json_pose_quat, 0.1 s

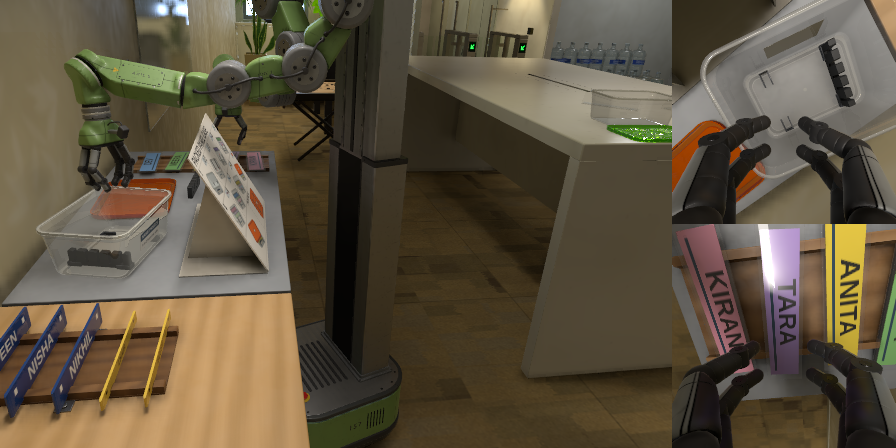R 149 -511 927, 0 0 -100, 91 -40 0, 51, tips 18 -34 146, 18 34 146, -18 34 146, -18 -33 146. L 594 13 994, -3 12 -99, 85 52 4, 30, tips 18 23 147, 18 -23 147, -18 -23 147, -18 23 147. Base. Camera 658 1245 1410, -44 -80 -41, -88 47 3
{"right": {"position": [0.149, -0.511, 0.927], "rotation": [0.001, -0.838, -0.546, -0.001], "gripper": 0.051, "thumb": [0.018, -0.034, 0.146], "index": [0.018, 0.034, 0.146], "middle": [-0.018, 0.034, 0.146], "ring": [-0.018, -0.033, 0.146]}, "left": {"position": [0.594, 0.013, 0.994], "rotation": [0.045, -0.486, -0.872, -0.046], "gripper": 0.030, "thumb": [0.018, 0.023, 0.147], "index": [0.018, -0.023, 0.147], "middle": [-0.018, -0.023, 0.147], "ring": [-0.018, 0.023, 0.147]}, "base": [0.000, 0.000, 0.000]}

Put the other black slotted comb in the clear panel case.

{"right": {"rotation": [0.000, -0.838, -0.546, -0.001], "thumb": [0.018, -0.033, 0.147], "index": [0.018, 0.034, 0.147], "middle": [-0.018, 0.034, 0.147], "ring": [-0.018, -0.034, 0.146]}, "left": {"position": [0.565, -0.037, 0.991], "rotation": [0.054, -0.545, -0.835, -0.054], "ring": [-0.018, 0.023, 0.146]}}
